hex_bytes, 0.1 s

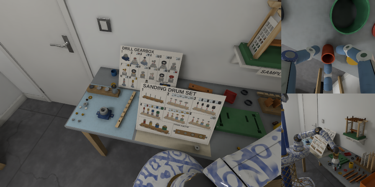R 728 748 153, 1 100 -1, 98 -1 -19, 40, tips 0 -28 147, 24 14 146, -25 14 146. Base. Camera 780, 0 78 63, 100 0 0

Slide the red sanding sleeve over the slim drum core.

800800800800800800C188008227FF7E57F380081B7F3800800800800
